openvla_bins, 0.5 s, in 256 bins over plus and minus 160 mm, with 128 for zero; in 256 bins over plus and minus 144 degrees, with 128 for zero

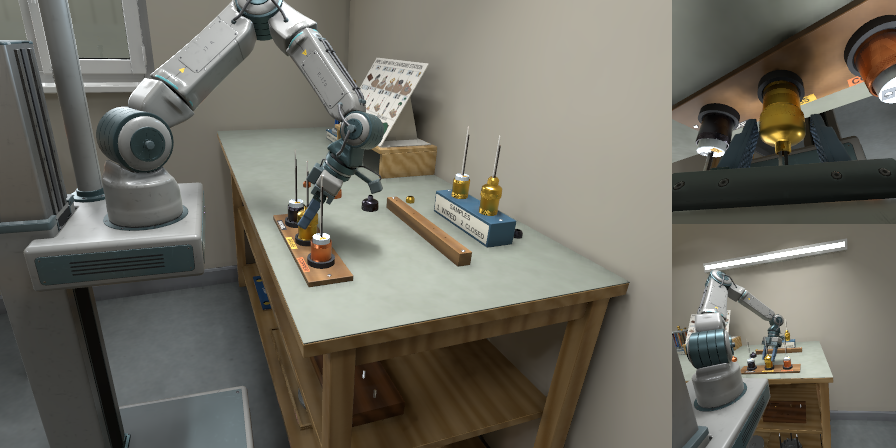R -63 -16 962, -52 76 39, -13 39 -91, 55. Base. Camera 432, 2 -92 -39

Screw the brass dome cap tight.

128 127 129 129 83 109 122 128 128 128
